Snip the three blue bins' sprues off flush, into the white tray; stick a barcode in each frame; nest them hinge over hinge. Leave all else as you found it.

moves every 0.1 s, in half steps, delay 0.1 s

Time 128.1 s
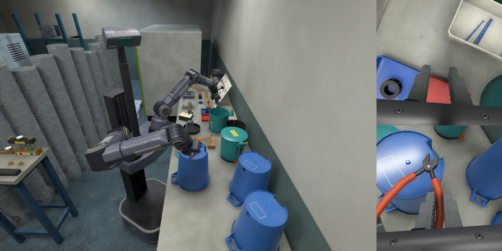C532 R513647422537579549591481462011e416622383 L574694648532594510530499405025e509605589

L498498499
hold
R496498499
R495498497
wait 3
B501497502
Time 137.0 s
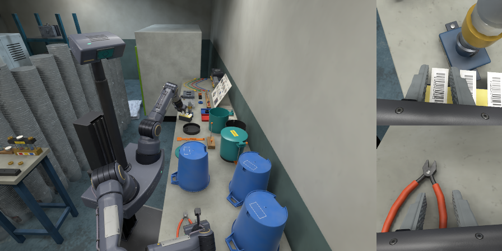C532 R507720375478569569596501529036e447668308 L490713647525582552590500457029e471618554

hold
L496498501500500500494
hold
hold
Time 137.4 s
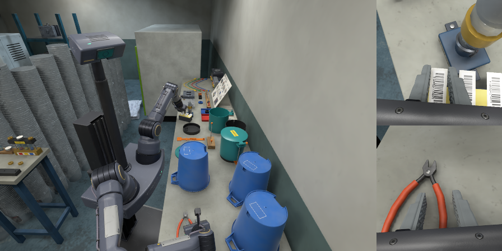C532 R507720375478569569596501529036e447668308 L491713647525582552590500457023e471618554

L499496498502500499500
L499492496506500498500
L497488497507500496500
L497480497
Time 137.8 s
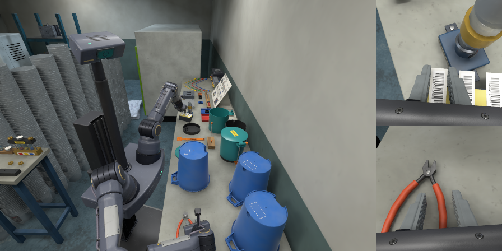C532 R507720375478569569596501529036e447668308 L491712647525580554590500457023e470617554

L502470491499502498500
L512464471492508500500
L520468448484514501500
L531472422479522500500
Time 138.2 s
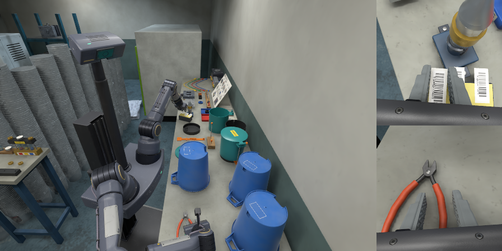C532 R507720375478569569596501529036e447668308 L494706641529583548588497452023e470610550

L538480403479526498500
L545484393479530494500
L546484388479530494500e484460474
L547484386477532494500
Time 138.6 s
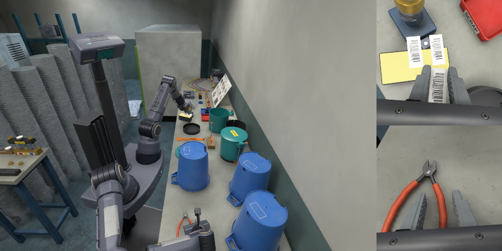C532 R507721375478569569596501529036e447668308 L503702618540588528576486436023e468600543

L544484389477532494500
L545484386477532494500
L545482386477532494500
L545482386477532494500
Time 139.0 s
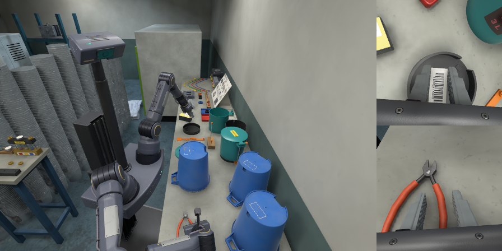C532 R507720375478569569596501529036e447668308 L513699594547588503558472424023e467594538

L543482387477530494500
L542482387477530494500
L540482390479530494500
L540480388481532493500
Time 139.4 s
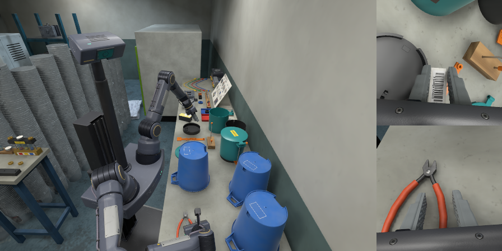C532 R507720375478569569596501529036e447668308 L523695570549585479539457418023e467591534

L538478389483532493500
L532476390488534489500
L528476390494534485500
L526472390495534485500e489484484
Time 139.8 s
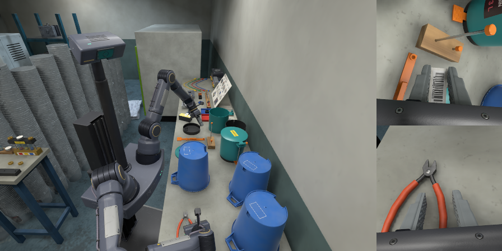C532 R507720375478569569596501529036e447668308 L531690545547578459513448416023e467588530

L524472391497534484500
L522472393499534484500
L522472391499534482500
L522472391499534482500
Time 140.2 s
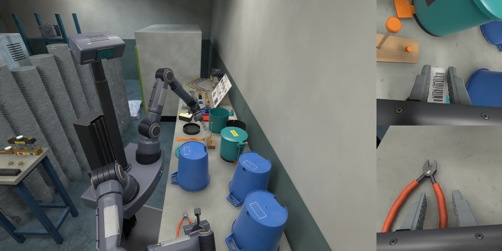C532 R507721374478569569596501529036e447668308 L537684522544572447485447416023e465584526

L521472389499536482500
L521472389497536484500
L522472391497534484500
L520474392499534482500
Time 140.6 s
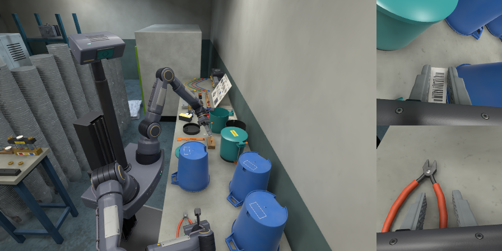C532 R507720374478569569596501529036e447668308 L542679501538567436460450423023e466584524

L520472392499534482500
L520472392499534482500
L519472390499534482500e530514503
L519474394499534484500
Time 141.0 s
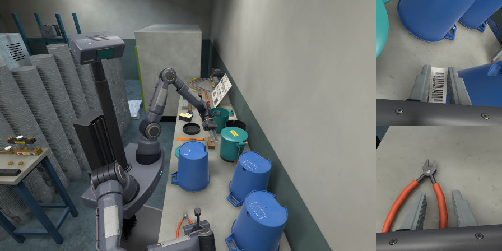C532 R507720374478569569596501529036e447668308 L547673474528562426433458439023e472585523

L518474392499532484500
L516476393502524485500
L512480392504518486500
L509480389507512488500
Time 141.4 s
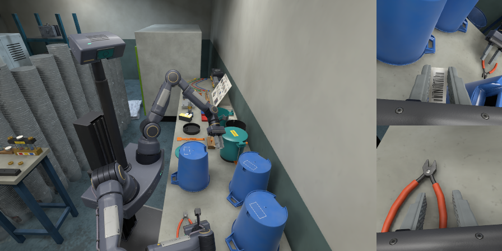C532 R507721374478569569596501529036e447668308 L551668450519561423418467454023e481587520

L505484392508508491500
L505484392510506491500
L506486394509506489500
L505484390509506489500
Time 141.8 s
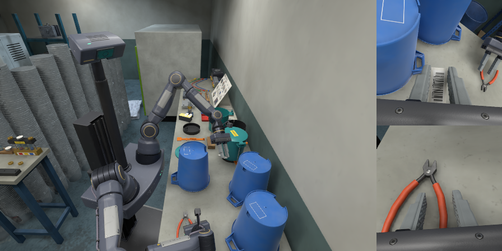C532 R507721374478569569596501529036e447668308 L553665426519564426413476457023e488587509

L506484394510504491500
L505484392510504491500
L505484392509506489500
L505484392507506489500
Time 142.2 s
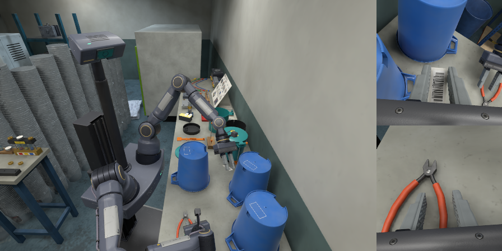C532 R507721374478569569596501529036e447668308 L555662402521569430410485459023e493586492

L506484394507506489500
L505484390509506489500e511512405
L505484392510506491500
L505486405508506491500
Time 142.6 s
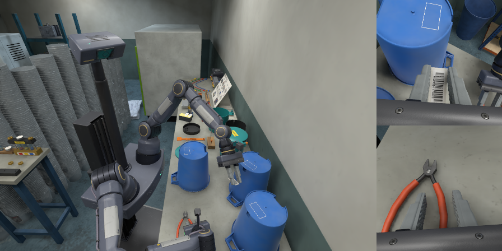C532 R507721374478569569596501529036e447668308 L557660381522571434408494462023e495587477

L504488422506504492500
L501492448505502494500
L499494477
L498496494499500498500
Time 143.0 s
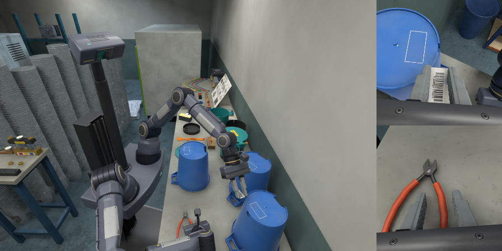C532 R507721374478569569596501529036e447668308 L558658365524573436407499464023e495591460

hold
hold
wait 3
L500498506
L500498508
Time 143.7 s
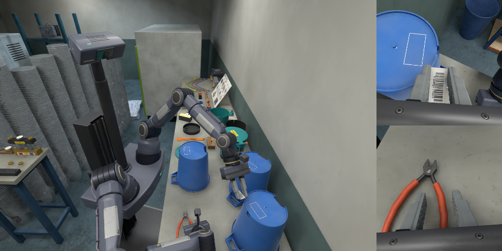C532 R507721374478569569596501529036e447668308 L558658365524573436407500464023e495591460

hold
L499498502
hold
hold
L504498499
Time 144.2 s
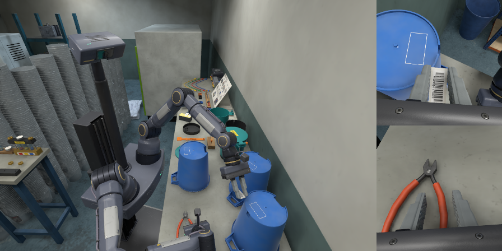C532 R507721374478569569596501529036e447668308 L558658365524573436407500464023e495591460

L508500493
L520504484500502500500
L532506476
L543506468
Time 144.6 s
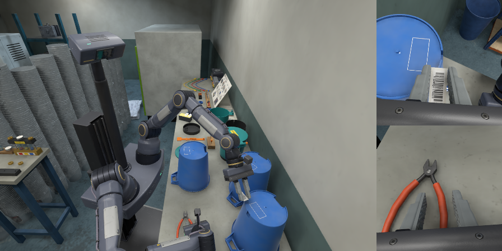C532 R507721374478569569596501529036e447668308 L563659362523573436406500465023e498595456

L545506463
L542510465
L537512470
L527512479499502498500
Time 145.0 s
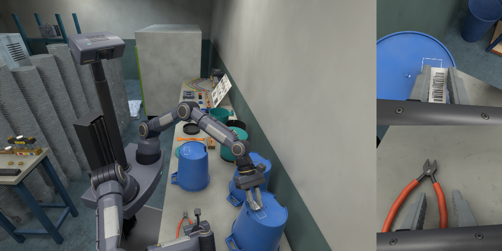C532 R507721374478569569596501529036e447668308 L572661354523573436406500465023e504607447

L514512492
L506510498
L501504502
hold
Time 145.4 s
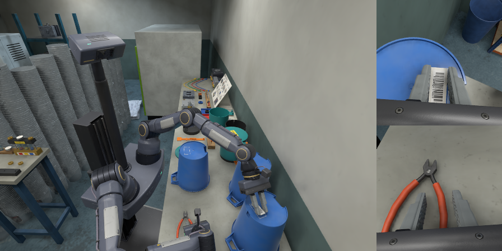C532 R507721374478569569596501529036e447668308 L575664352523573436406500466023e505611445

hold
L497500503
L497502503
L497504503498498501500
L497504505498498501510
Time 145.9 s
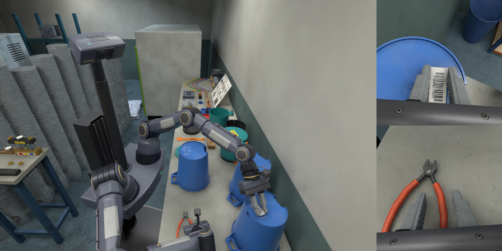C532 R507721374478569569596501529036e447668308 L574665352523573436406500466023e505611445

L499500504500500500504
L499498502
hold
hold
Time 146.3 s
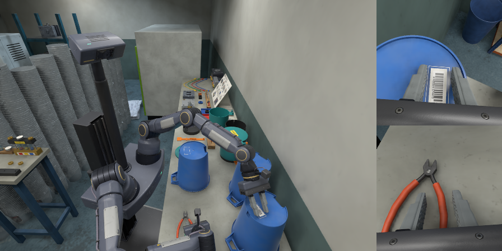C532 R507721374478569569596501529036e447668308 L574665352523573436406500466027e505611445

hold
hold
L499494504
L499490504
L497486503
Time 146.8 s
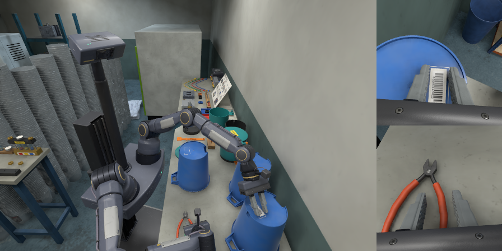C532 R507721374478569569596501529036e447668308 L575664352523573436406500466027e505611445

L497484503
L499484502
L499488502
hold
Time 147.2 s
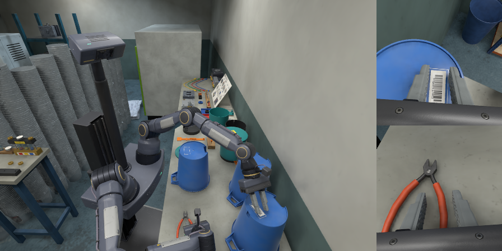C532 R507721374478569569596501529036e447668308 L574661352523573436406500466027e505610445

hold
hold
L497498503500500500473
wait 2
L499498504
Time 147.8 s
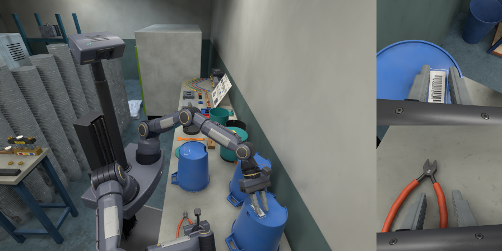C532 R507721374478569569596501529036e447668308 L574661352523573436406500466011e505610445

hold
hold
L498502501
L498506501
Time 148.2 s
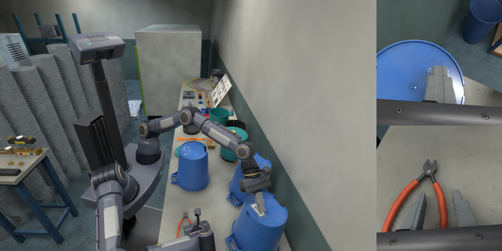C532 R507721374478569569596501529036e447668308 L574661352523573436406500466000e505610445

L500512500
L499512502
L499512502
L499510502
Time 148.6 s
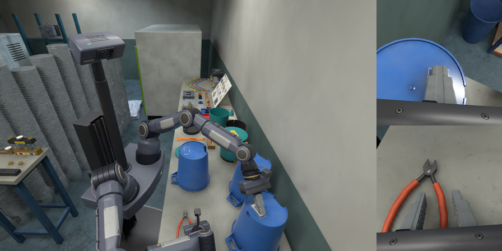C532 R507721374478569569596501529036e447668308 L574664352523573436406500466000e505611444

L499510502
hold
L497500505
L497492505
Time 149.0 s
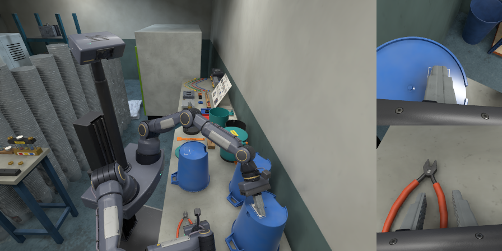C532 R507720374478569569596501529036e447668308 L575665351524573436406500466000e505611444

L495486512
L492484521
L490492524
L491504519
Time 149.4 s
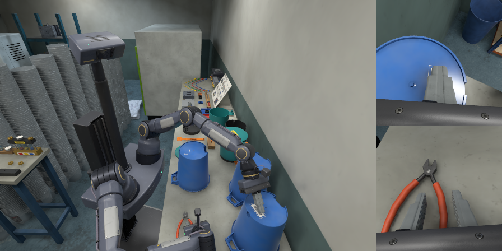C532 R507721374478569569596501529036e447668308 L574663354523573436406500466000e505608447

L495512510
L497512505
L499508502
hold
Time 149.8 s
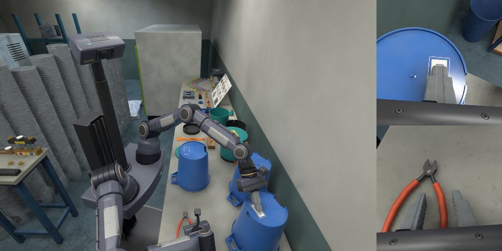C532 R507721374478569569596501529036e447668308 L573665356523573436406500466000e505607448

hold
L497504503
hold
L497496505
L497488509
L493484517
L488486524
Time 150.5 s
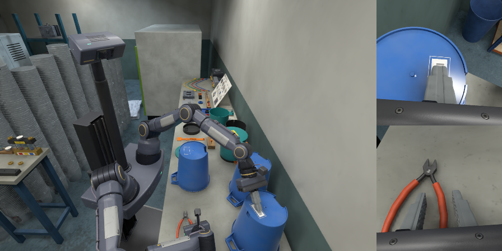C532 R507721374478569569596501529036e447668308 L573664356523573436406500466000e504606450

L490498524
L494508516
L496514507
L497510503
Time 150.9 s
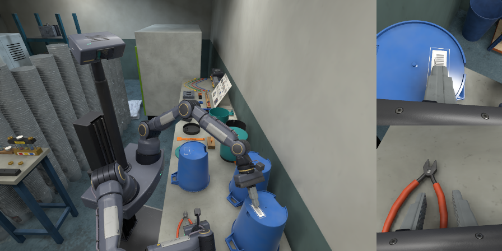C532 R507721374478569569596501529036e447668308 L571664360523573436406500466000e504603452

L499506502
hold
L499496502
L497486505
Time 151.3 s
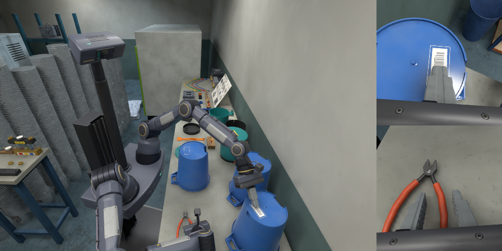C532 R507721374478569569596501529036e447668308 L571665360523573436406500466000e504603452

L496472514499498502500
L490464530500496506500e497482524
L484478557504494513500
L477498582504490520529
